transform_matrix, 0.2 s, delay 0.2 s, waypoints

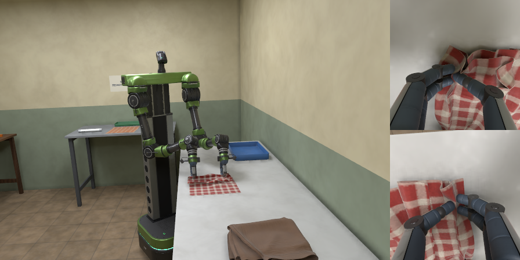R 501 -54 15, -2 3 -100, -86 51 3, 1, tips 0 -9 141, 12 10 144, -12 10 145. L 602 118 15, -3 1 -100, 87 -50 -3, 0, tips 0 5 141, 12 -8 144, -12 -8 144. Base. Camera 1992 -1003 709, -82 53 -21, 55 83 -4
right matrix: -0.508 -0.861 -0.017 0.501 -0.861 0.508 0.033 -0.054 -0.020 0.032 -0.999 0.015; gripper: 0.001; thumb: 0.000 -0.009 0.141; index: 0.012 0.010 0.144; middle: -0.012 0.010 0.145
left matrix: 0.499 0.866 -0.026 0.602 0.867 -0.499 0.013 0.118 -0.001 -0.029 -1.000 0.015; gripper: 0.000; thumb: 0.000 0.005 0.141; index: 0.012 -0.008 0.144; middle: -0.012 -0.008 0.144
base: 0.000 0.000 0.000

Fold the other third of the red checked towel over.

right matrix: -0.508 -0.861 -0.028 0.504 -0.861 0.507 0.041 -0.056 -0.021 0.045 -0.999 0.013; gripper: 0.000; thumb: 0.000 0.007 0.133; index: 0.012 -0.004 0.138; middle: -0.012 -0.005 0.138
left matrix: 0.499 0.866 -0.030 0.605 0.867 -0.499 0.012 0.116 -0.004 -0.032 -0.999 0.013; thumb: 0.000 -0.001 0.138; index: 0.012 -0.001 0.141; middle: -0.012 0.001 0.141
